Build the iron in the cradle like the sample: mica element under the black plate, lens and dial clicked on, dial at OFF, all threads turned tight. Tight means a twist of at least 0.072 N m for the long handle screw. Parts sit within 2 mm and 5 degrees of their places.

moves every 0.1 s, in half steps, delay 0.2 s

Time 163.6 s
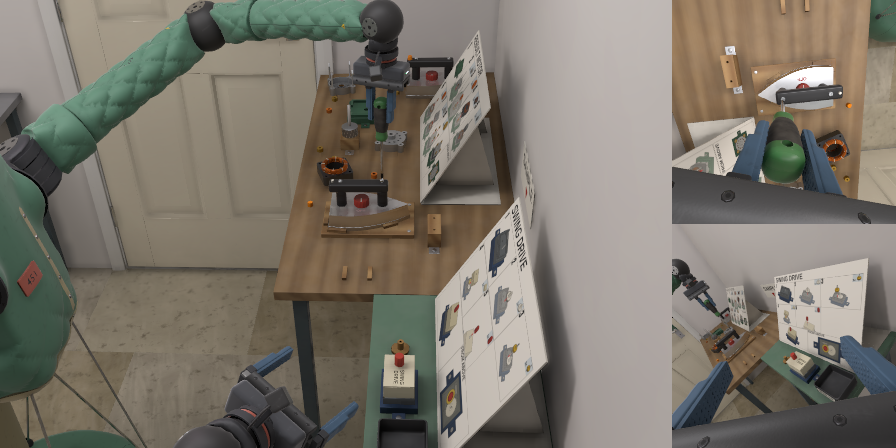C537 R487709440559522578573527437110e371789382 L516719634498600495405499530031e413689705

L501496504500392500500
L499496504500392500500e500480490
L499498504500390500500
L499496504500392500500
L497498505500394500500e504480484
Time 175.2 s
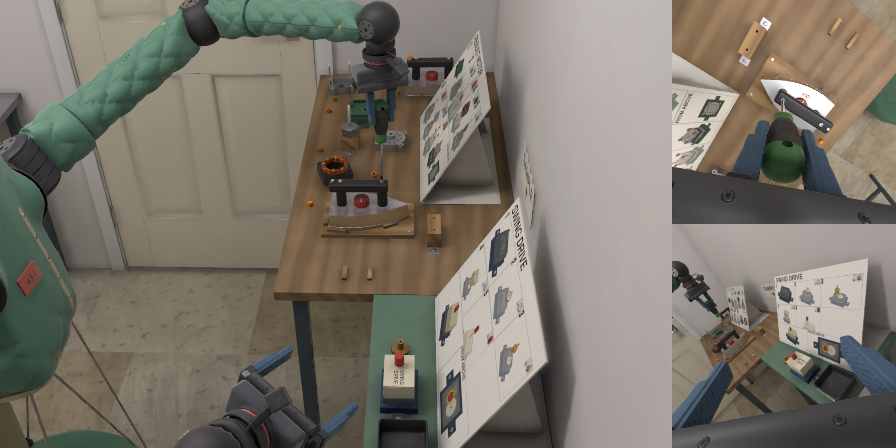C537 R487709440559522578573527437110e371789382 L517720634501600494404500473031e411687706

L495508503500608500500e522522487
L495508503500608498500e519520488
L497508505500600498500e519520488
L497508503500572498500e515514489
L499508504500546498500
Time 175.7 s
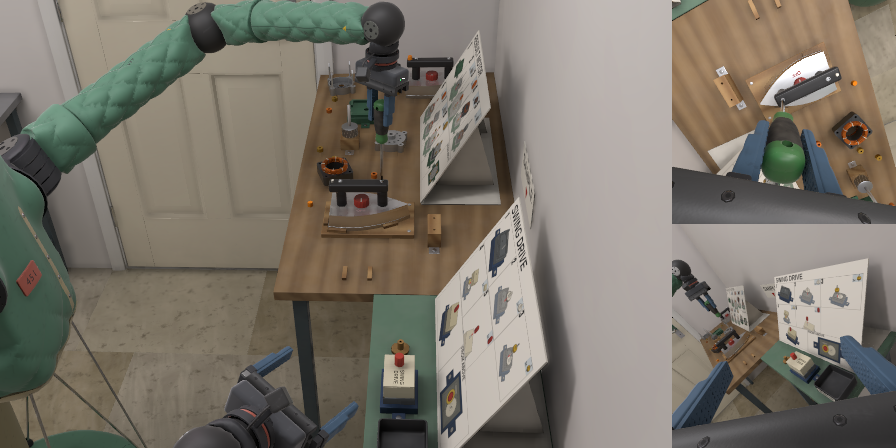C537 R487709440559522578573527437110e371789382 L516720634495600496434499575031e414691705

L499508504500538498500
L499508504500538498500
L499508504500538498500
L499508504500536498500
L500500502500522498500
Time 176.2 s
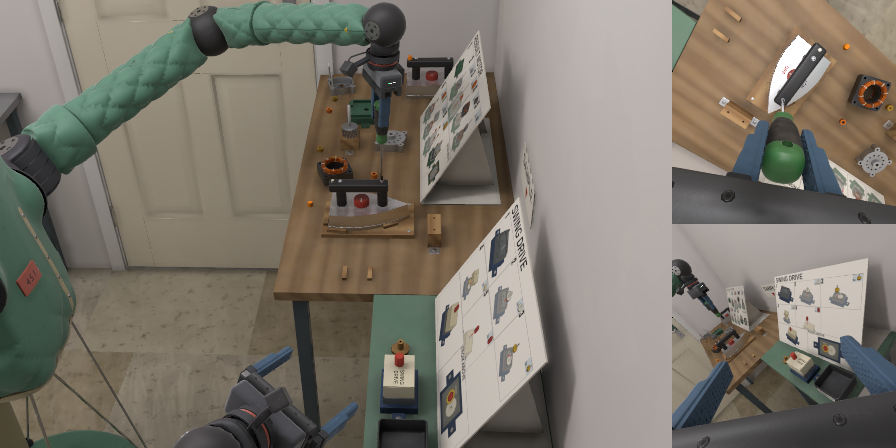C537 R487709440559522578573527437110e371789382 L516720634494600499472500596031e416693704

L498492501500500498500
L498490501500456498500
L498492501500414498500e501488494
L498494501500396498500e499486496
L498494501500394498500
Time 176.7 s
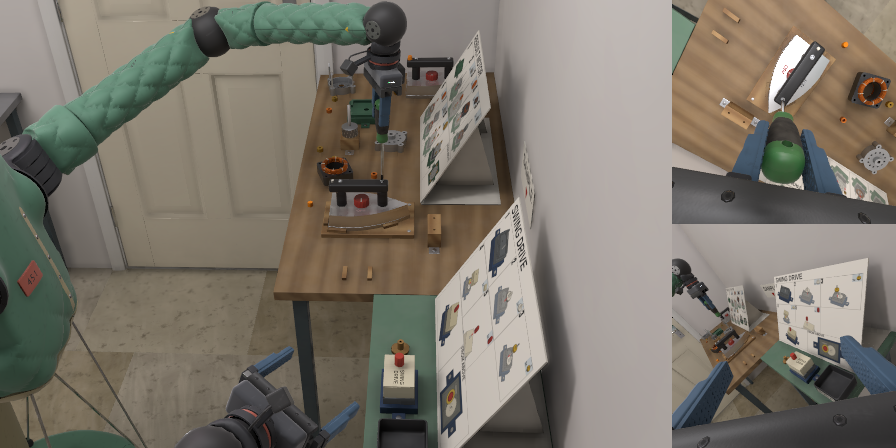C537 R487710440559522578573527437110e371789382 L516720634494600498462499592031e416693704

L500498500500394500500
L502498500500392500500e499488494
L500498502500392500500
L497496503500394498500
L499496504500394498500e497484495
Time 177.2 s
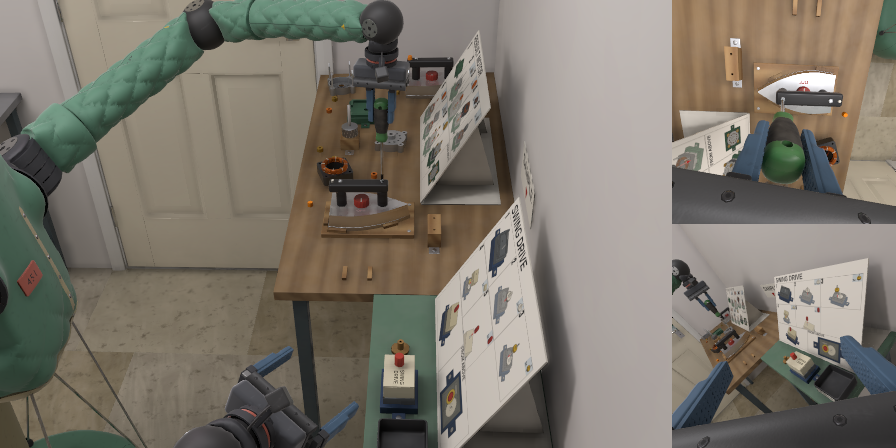C537 R487710440559522578573527437110e371789382 L517720634498600495401499516031e413689705

L501496504498392500500
L499496504498396500500
L499498504500394500500e503482488
L499498504502392500500
L497496503500394500500
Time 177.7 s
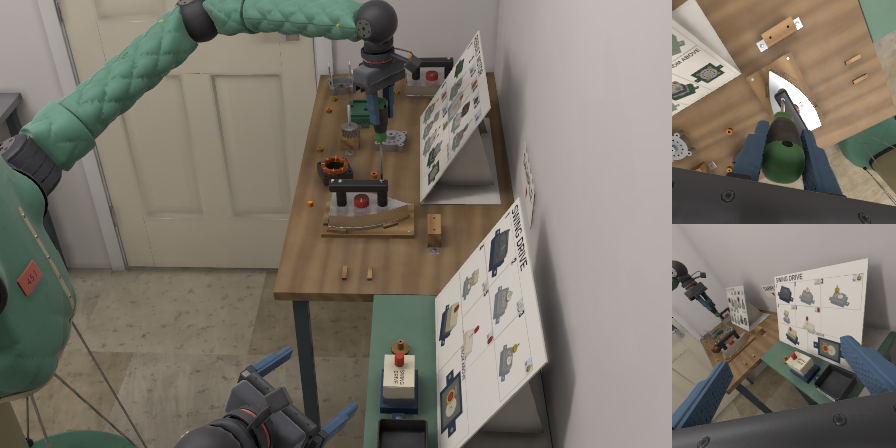C537 R487709440559522578573527437110e371789382 L517719634504600496434499425031e410684706

L497498505500394500500e506480483
L497498505500394500500
L497494503500392500500
L495496503500394500500e510478476
L495496503502394500500
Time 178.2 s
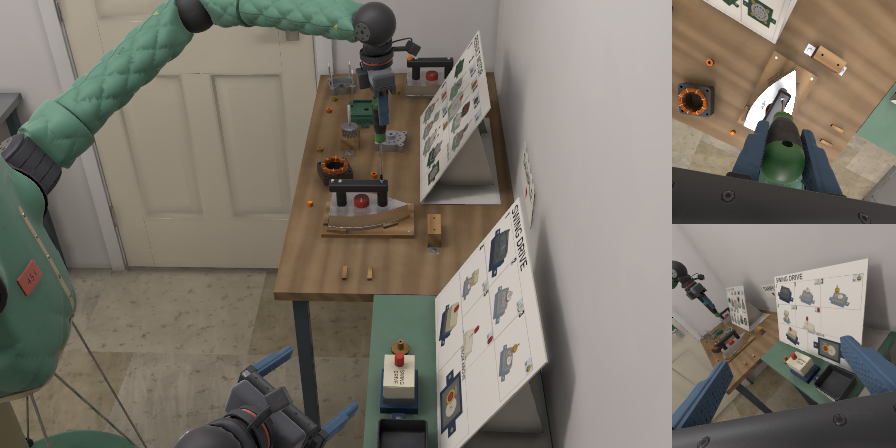C537 R487709440559522578573527437110e371789382 L517720635505600501530500405031e408677704

L495496503502390500500
L495496503500388500500e511480474
L495498503500386500500
L495498503500400500500
L496498501500440500500
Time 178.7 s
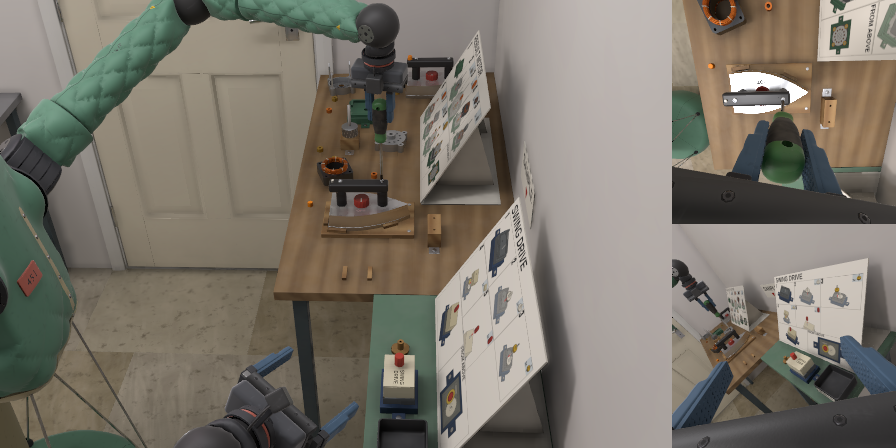C537 R487710440559522578573527437110e371789382 L516719635501600505598500478031e408671700

hold
hold
hold
L499498504
L499500504
L500506502
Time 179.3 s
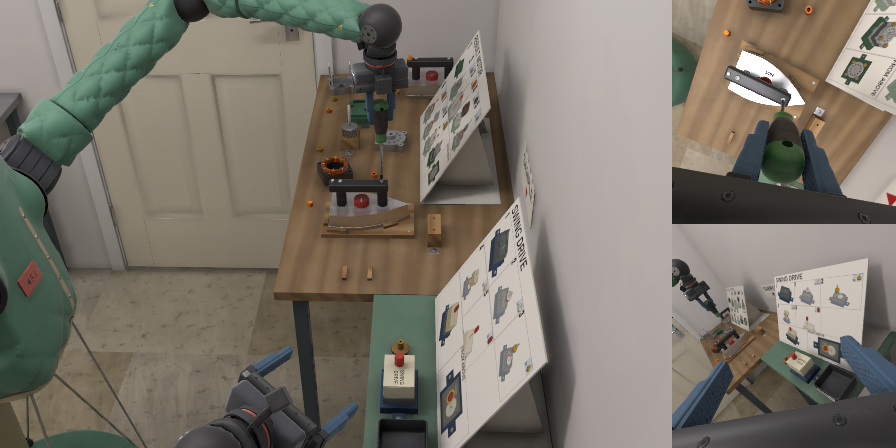C537 R487709440559522578573527437110e371789382 L516720635499600506599500515031e408668698

L500510502500506500500
L500508502499546498500e513512497
L500508502499590498500e511522505
L501508502498610500500e515532508
L501508502498614500500e514536510
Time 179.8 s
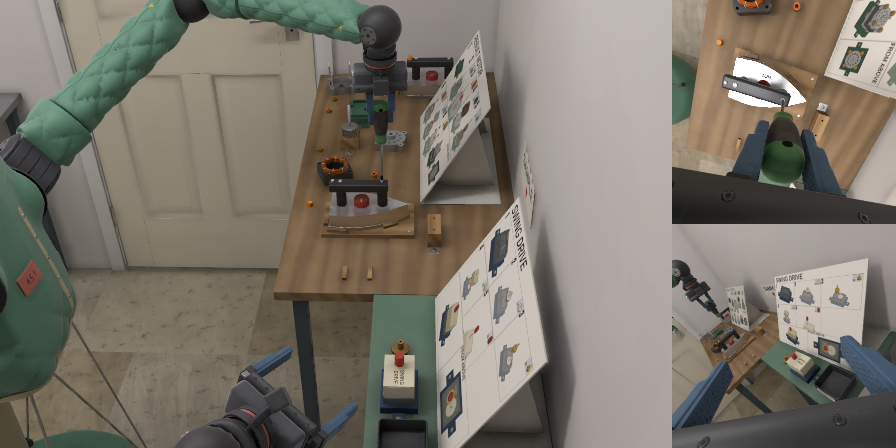C537 R487709440559522578573527437110e371789382 L516720635500600506600500491031e408669699

L501508502498614500500e512536511
L500508500498608500500e513534507
L498508500500608500500e513534507
L498508500498608500500e513534507
L498508501498608500500e513532505
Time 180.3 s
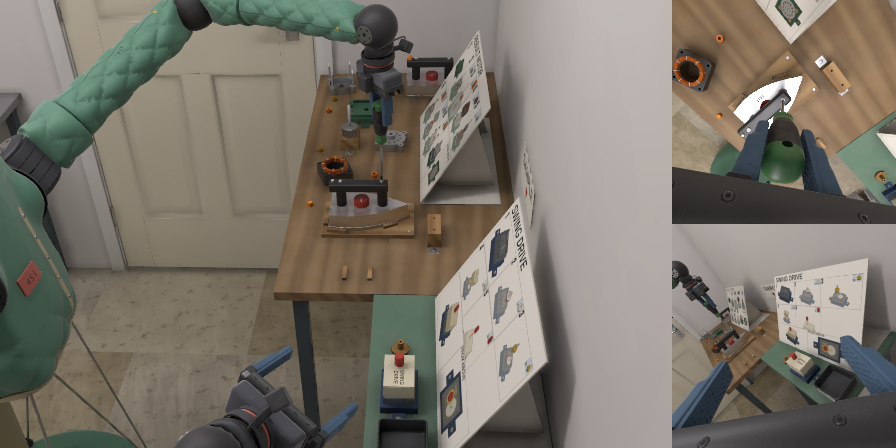C537 R487710440559522578573527437110e371789382 L517720635504600503542501409031e408675703

L498508501500608500500e516532502
L498508500500608500500e519532498
L498508501500608500500e519530497
L498508501500610500500e517530496
L495508503500606500500e517528496
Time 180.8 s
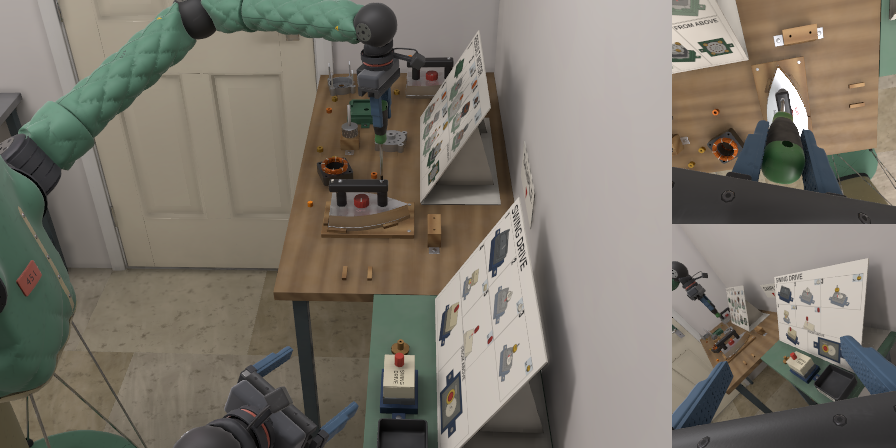C537 R487710440559522578573527437110e371789382 L517720634504600497444500417031e410682705

L495508503500590498500e518524494
L497508503500566498500e516520494
L499508504500544500500e515514491
L499508504500538500500
L497508503500536498500
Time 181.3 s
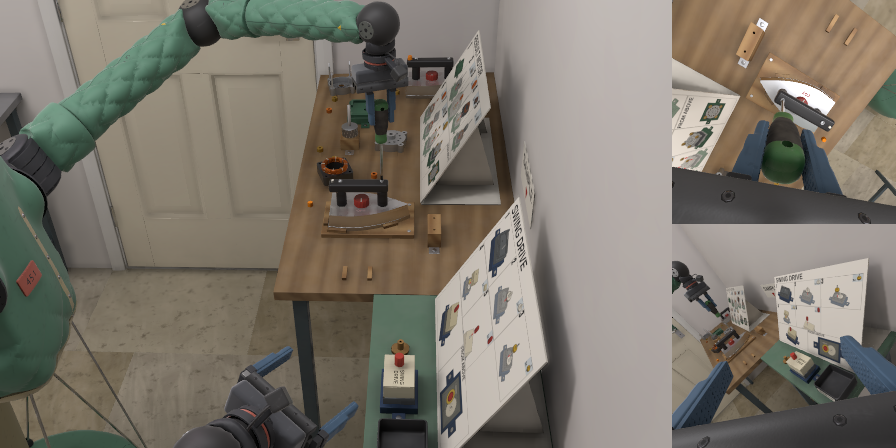C537 R487709440559522578573527437110e371789382 L516720634501600494402500482031e411687706

L497508503500538498500
L497508503500548498500
L497508503500576498500
L497508505500596498500e519518488
L497508505500606498500e517516488
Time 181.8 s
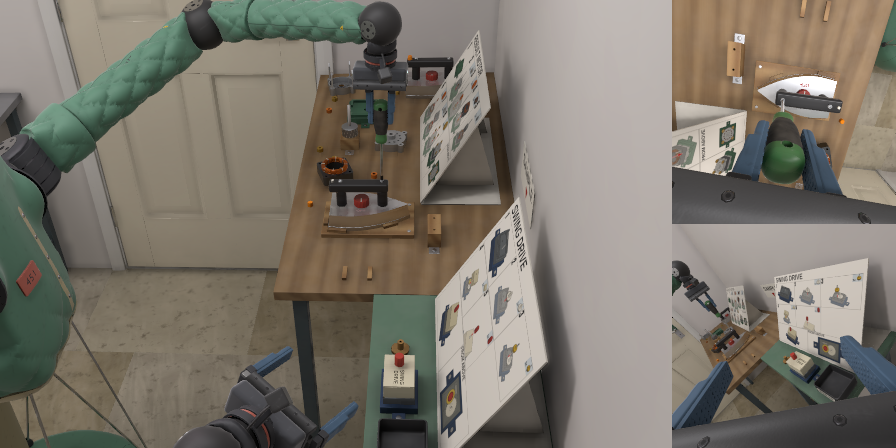C537 R487709440559522578573527437110e371789382 L516720634498600495403500523031e413689706

L497508505500608498500e517516488
L499508506500610498500e520516486
L499506506500602498500
L499500504500562498500
L500492502500516498500
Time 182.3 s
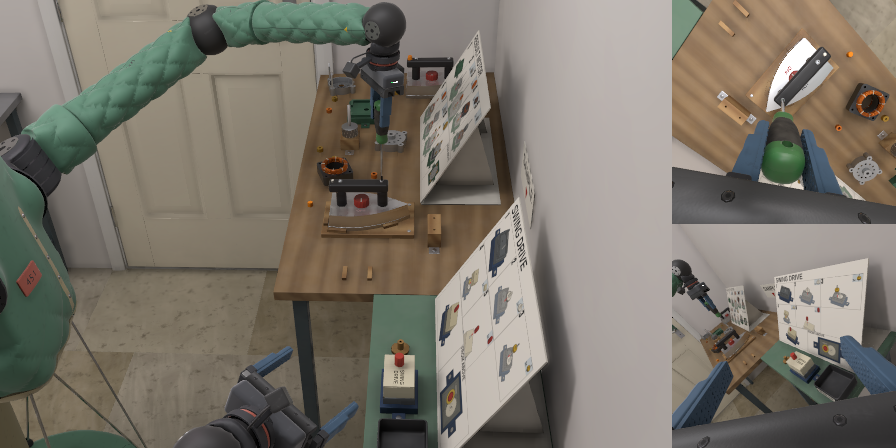C537 R487709440559522578573527437110e371789382 L516720634494600498467500594031e415692704

L498490501500458498500
L498492501501414496500e501490496
L498494501501396496500e499488498
L498496500500392498500
L500498500500390500500
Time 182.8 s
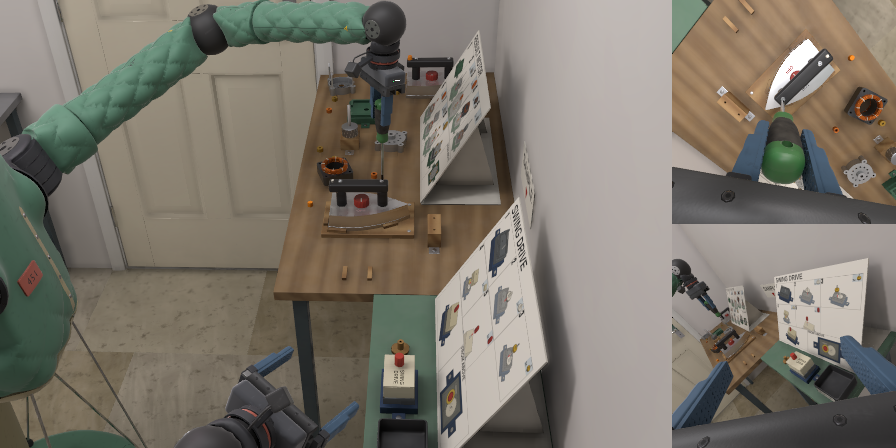C537 R487709440559522578573527437110e371789382 L516720634495600497445500583031e415692704

L501498502500392500500e502488492
L500496502500392500500
L500496502500394500500e499486494
L499496504500410500500
L499496504499440498500
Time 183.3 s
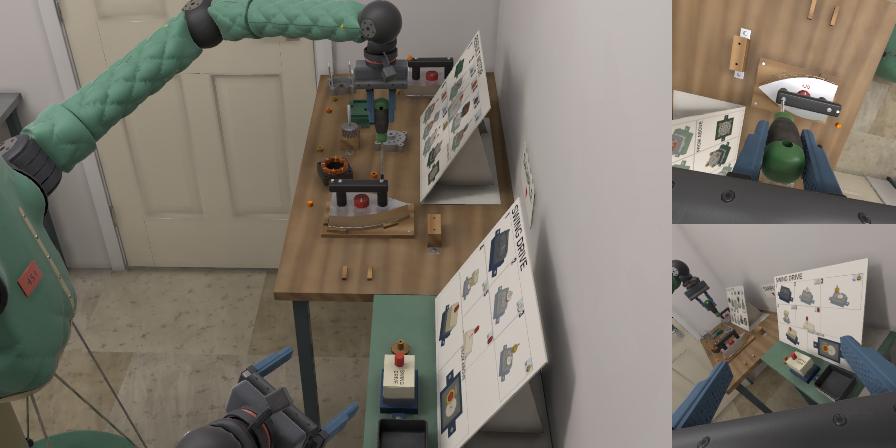C537 R487710440559522578573527437110e371789382 L517720634500600495400500497031e412688705

L499500504500460498500
L500498502500464500500
L498496501500464500500e507492487
L498496501500464500500
L497496503500450500500
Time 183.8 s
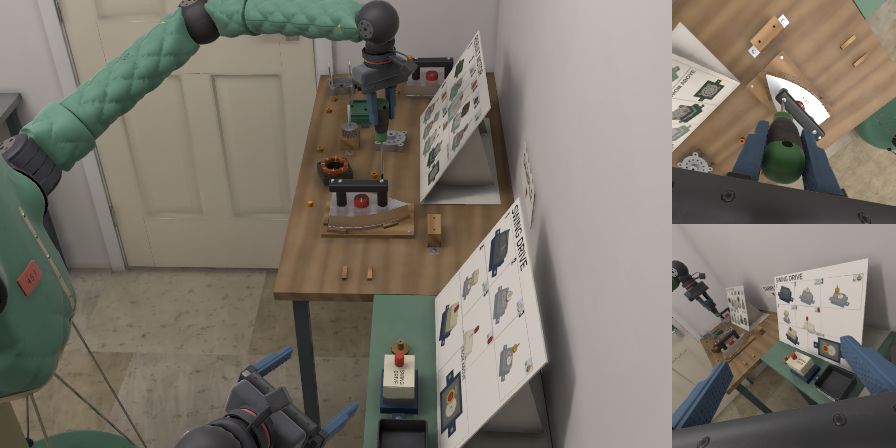C537 R487709440559522578573527437110e371789382 L517720634503600496413500451031e411685706

L497498503500422500500
L499498506500402500500e505482487
L499496504500396500500
L497496503500394500500
L497498505500394500500e504480483
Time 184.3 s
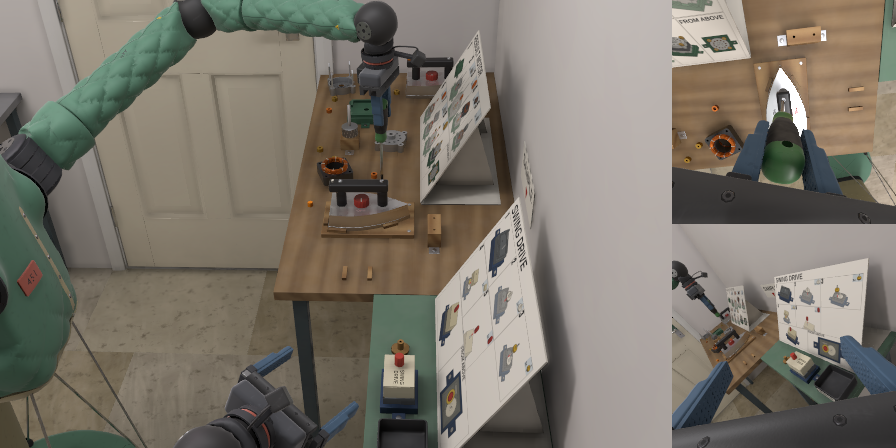C537 R487709440559522578573527437110e371789382 L517720635505600498468500405031e409681705

L497496505500394498500
L495496503500392498500
L495498503500390500500e510478476
L495498503500392500500
L495496503500388500500
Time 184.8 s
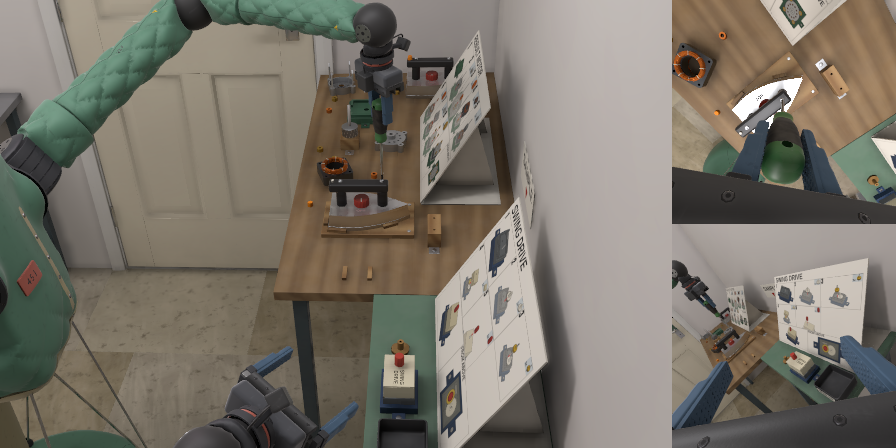C537 R487709440559522578573527437110e371789382 L517720635505600503563500423031e408675703

L495496503500388500500e511478472
L495496503500394500500
L496496501500436500500
hold
L497498503500496500500
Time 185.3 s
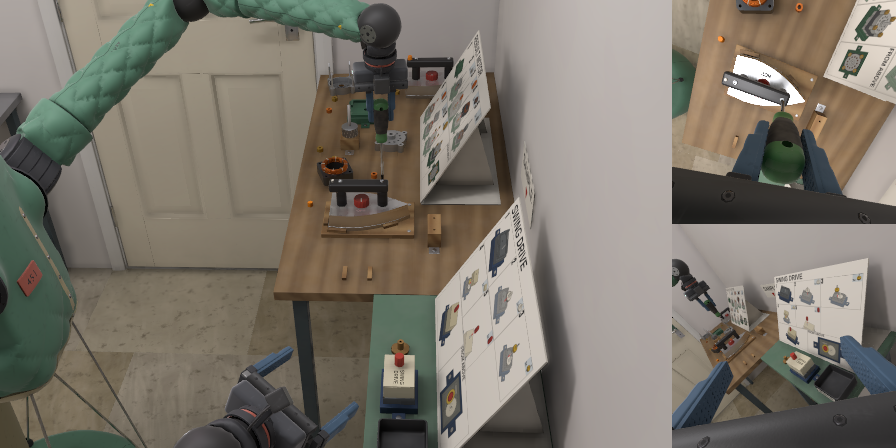C537 R487710440559522578573527437110e371789382 L516720635500600506599500511031e407668699

hold
hold
hold
L496500499
L496506499
L498510501498508500500
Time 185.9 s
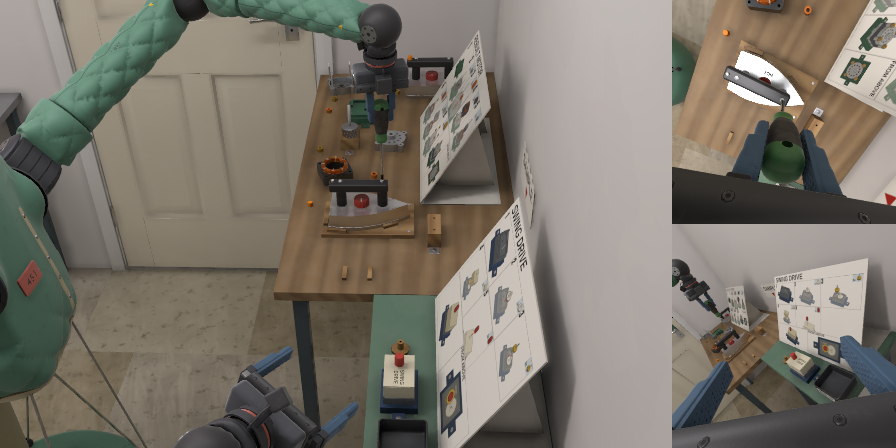C537 R487709440559522578573527437110e371789382 L516720635499600506599500515031e407667698

L500508502498546500500
L501508502498590500500e513526505
L501508502498612500500e512530509
L501508502498614500500e512534511
L500508502498610500500e512536509
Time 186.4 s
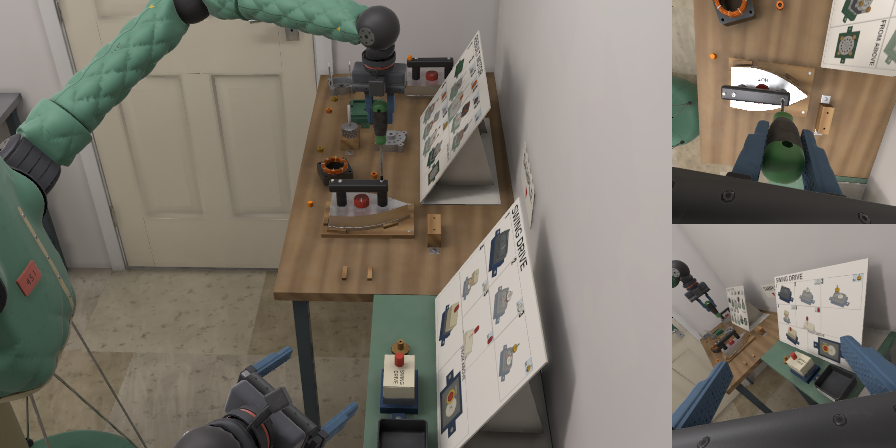C537 R487709440559522578573527437110e371789382 L516720635502600506595500470031e408670700

L500508500498612500500e515536508
L500508500498608501500e515536506
L500508500498606501500e516534504
L498508500498610500500e516534504
L498508500498610500500e518534502
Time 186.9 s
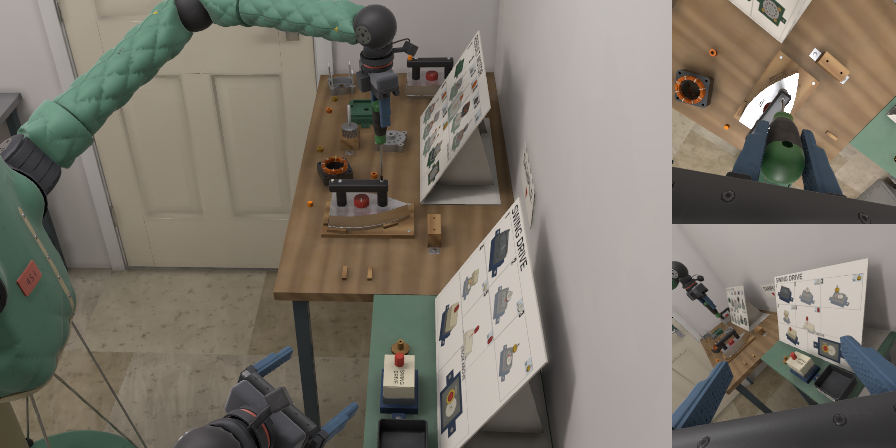C537 R487710440559522578573527437110e371789382 L517720635505600502523500403031e408676703

L498508500498608500500e518532500
L498508500498606501500e519532497
L498508501498610500500e519532497
L496508501498610500500e520530495
L496508501500610500500e520528493
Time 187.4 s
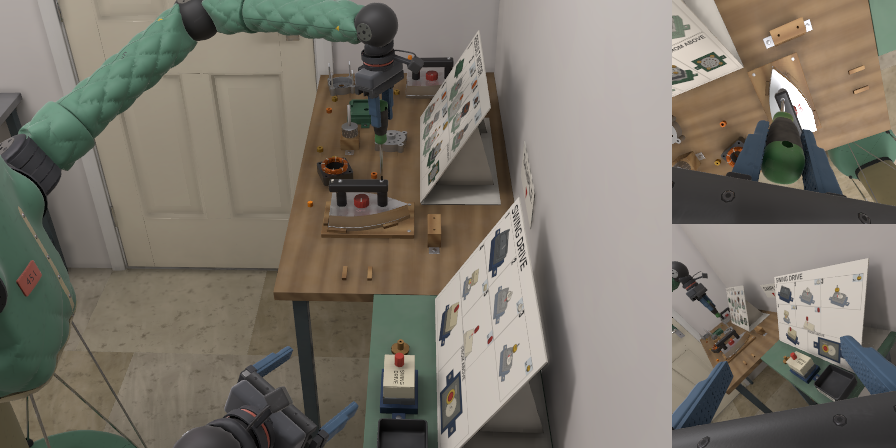C537 R487710440559522578573527437110e371789382 L517721634503600496429500429031e410683705

L496508501500610500500e523526489
L497508503498608500500e521526491
L495508503498608500500e521526491
L495508503500608500500e521524489
L495508503500610500500e519522488
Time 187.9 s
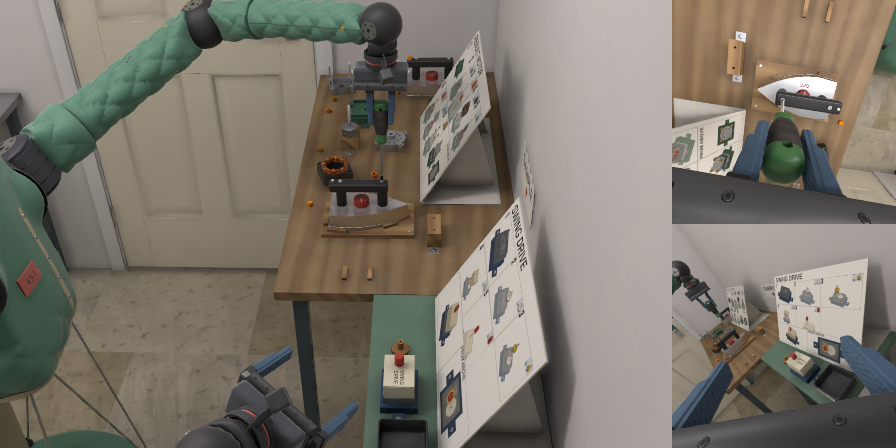C537 R487710440559522578573527437110e371789382 L516721633499600495401499514031e413688705

L497508503498598500500e517520490
L497508503498572500500e515518491
L497508503500548500500e513514491
L497508503500538498500e513510491
L500508502500536498500
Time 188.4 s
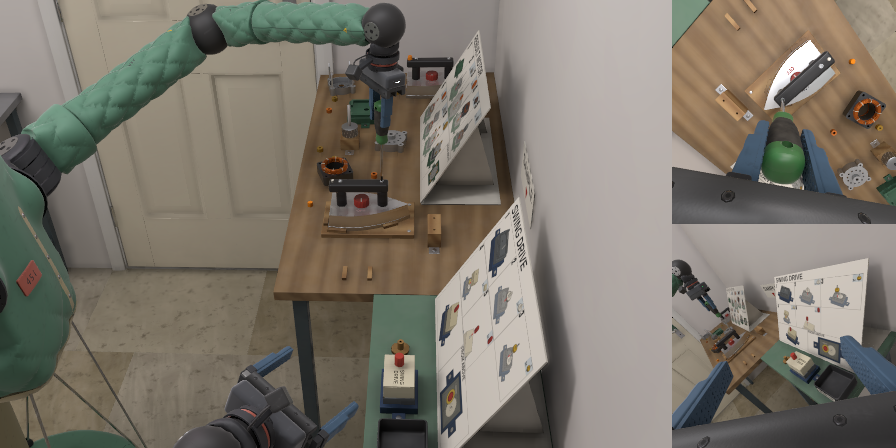C537 R487709440559522578573527437110e371789382 L516721634495600498453499588031e415691704

L499508504500538500500
L499506504498536500500
L499500504499522498500
L498492501500504498500
L498490501500486498500
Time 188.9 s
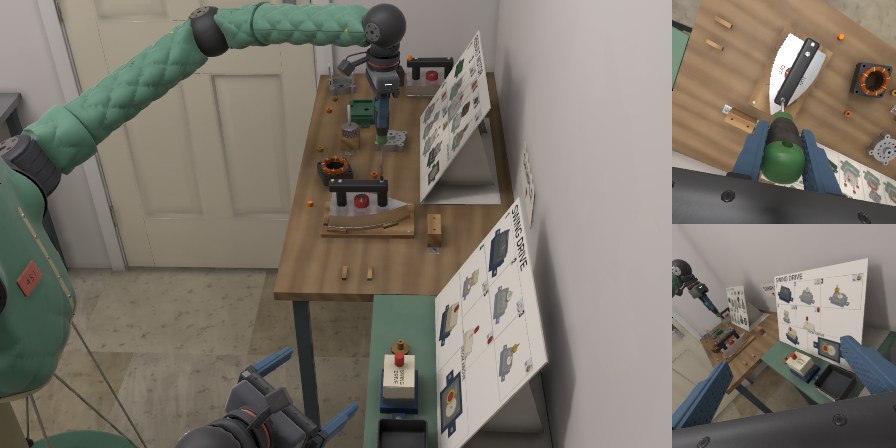C537 R487710440559522578573527437110e371789382 L516721634494600500484499599031e416693704

L498492501500472498500
L498494501500466498500
L498496501498462500500
L498498501498464500500e506494491
L498498501500464500500
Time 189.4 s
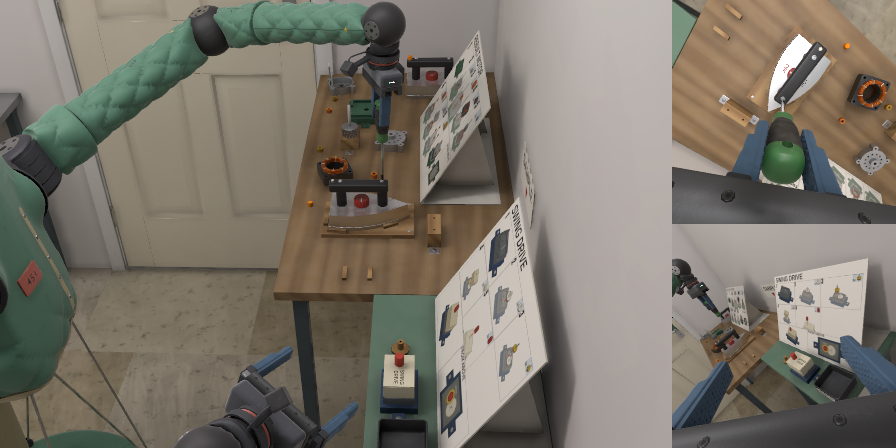C537 R487709440559522578573527437110e371789382 L516720634495600499464499593031e416692704

L498496500500440500500
L500498500500410500500
L500498502500398500500e501490494
L500496502500396498500
L500496502500392498500
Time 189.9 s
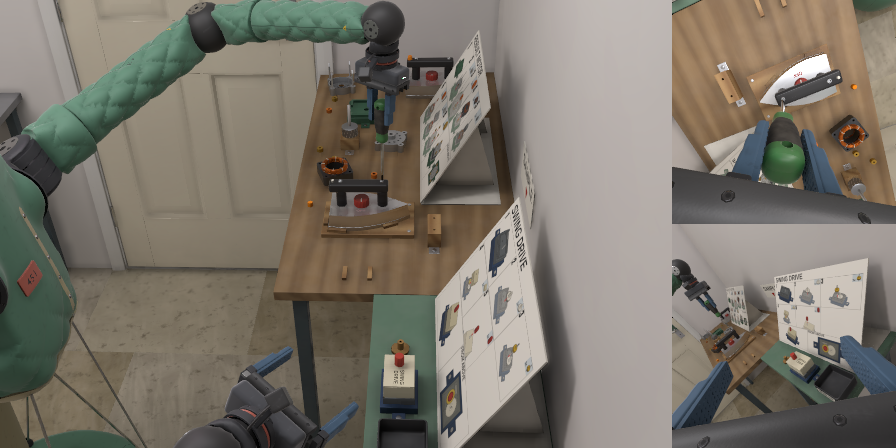C537 R487710440559522578573527437110e371789382 L516720634496600496417499556031e414690705

L500498502500392500500e502488492
L501496504498392500500
L501496504500394498500
L499498504500396500500e503482488
L499496504500392500500
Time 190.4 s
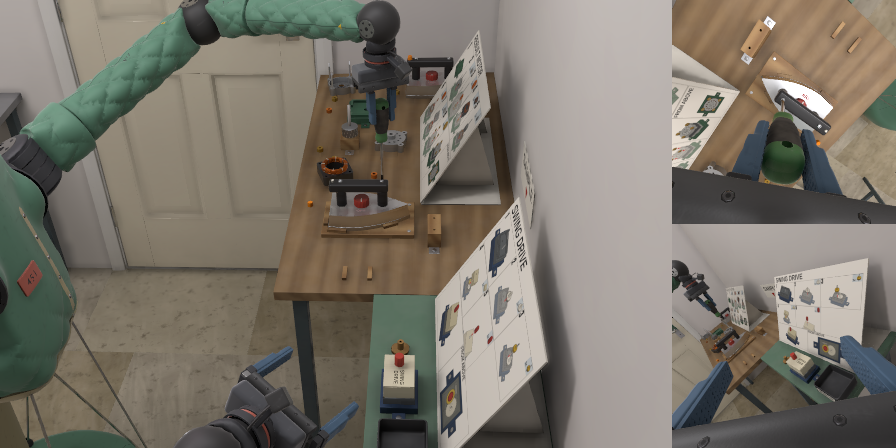C537 R487710440559522578573527437110e371789382 L517720634502600495409500459031e411686706

L497496505500390500500
L497498505500392500500e504480484
L497498503500394500500
L497496503500392500500
L497496503500392500500e509478480
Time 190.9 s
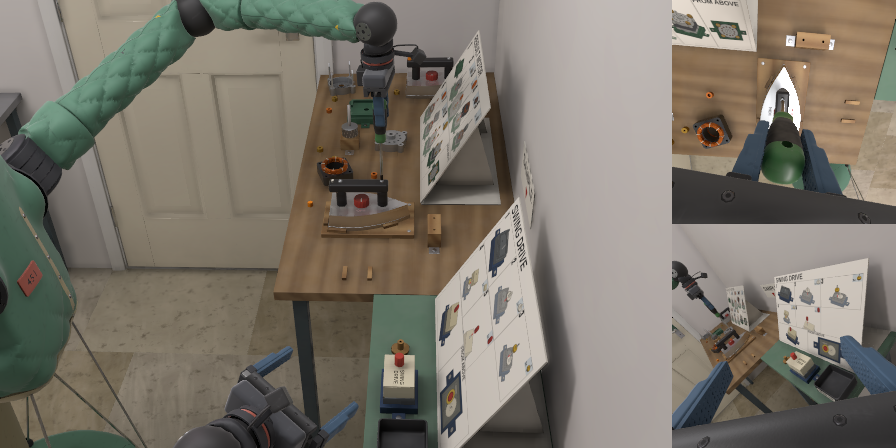C537 R487710440559522578573527437110e371789382 L517720635505600499487500401031e409680705

L497496505500392500500
L495496505500394500500
L495498505500388500500e511478474
L495496503500386500500
L494496501502386500500
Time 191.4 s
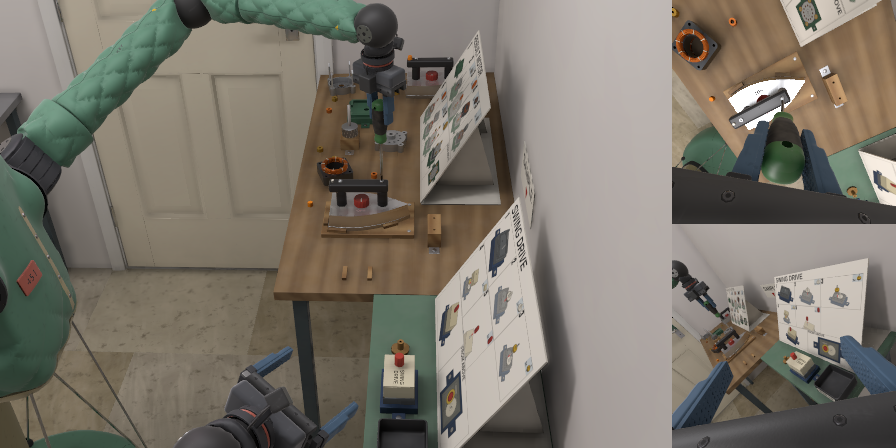C537 R487710440559522578573527437110e371789382 L517720635503600503578500437031e408674702

L493496502502396500500e511480474
L495498503500436500500
L497498503498478500500
hold
L498496501500500500500
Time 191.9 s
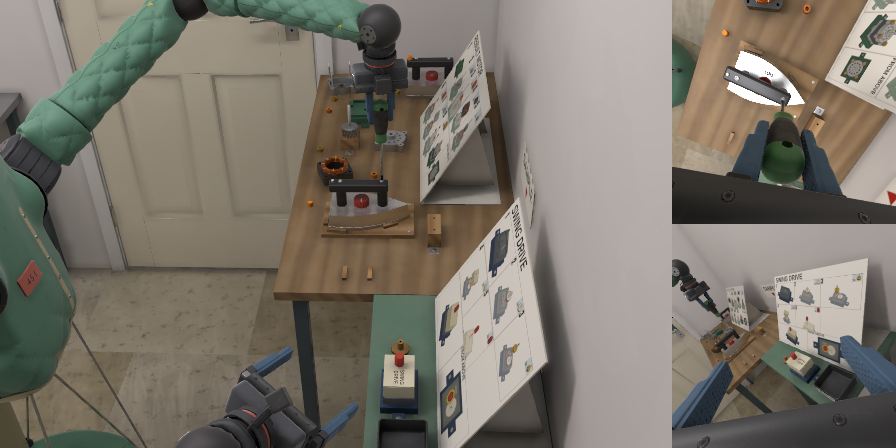C537 R487710440559522578573527437110e371789382 L516720635499600505599500514031e407667698

L498496501
L498498501
L497502503
L499506504
L500510502500506500500
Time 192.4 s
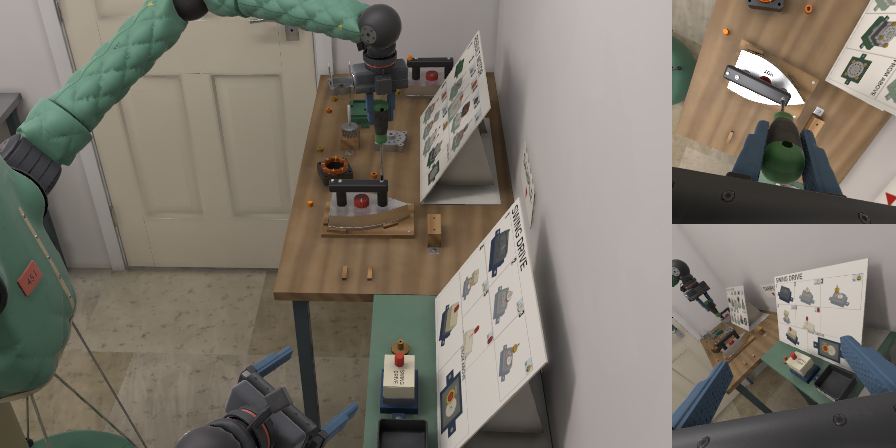C537 R487710440559522578573527437110e371789382 L516720635499600505599500515031e407667698

L500508502499540498500
L500508502499576498500
L501508502498594500500e513528505
L501508502498596500500e514526503
L502508500498598500500e513530505
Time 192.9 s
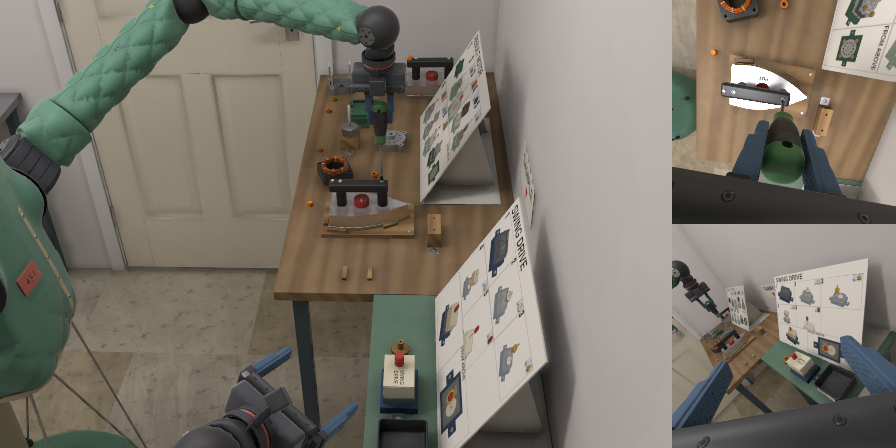C537 R487709440559522578573527437110e371789382 L516721635501600506597500477031e408670700

L500508500498596500500e515532506
L500508500498596500500e515532506
L498508500498598500500e513532507
L498508500498598500500e513532505
L498508500498594500500e516530502
